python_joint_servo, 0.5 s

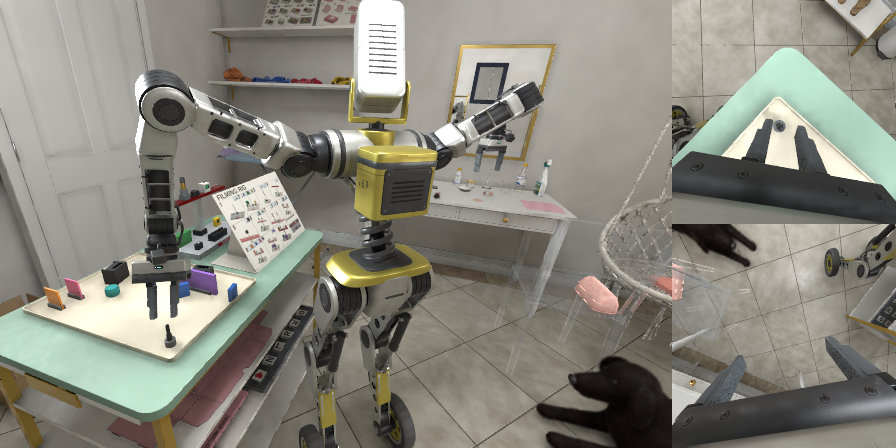R joints 29 129 -54 84 -54 78 143, 192 -649 338, 0 0 -100, 0 100 0, 110. L joints 34 122 -103 115 -98 46 164, -12 557 97, -40 9 -91, 21 98 0, 32. Torso joints 443. Base. Camera -682 446 560, 84 -40 -37, -41 -91 4
right.servo_j([0.504, 2.250, -0.947, 1.458, -0.940, 1.362, 2.490])
right.gripper.move(0.110)
left.servo_j([0.602, 2.130, -1.804, 2.000, -1.703, 0.797, 2.866])
left.gripper.move(0.032)
torso.move(0.443)
base.move(0.000, 0.000, 0.000)

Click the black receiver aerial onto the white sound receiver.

right.servo_j([0.504, 2.251, -0.946, 1.460, -0.940, 1.361, 2.491])
left.servo_j([0.599, 2.096, -1.819, 1.986, -1.725, 0.781, 2.898])
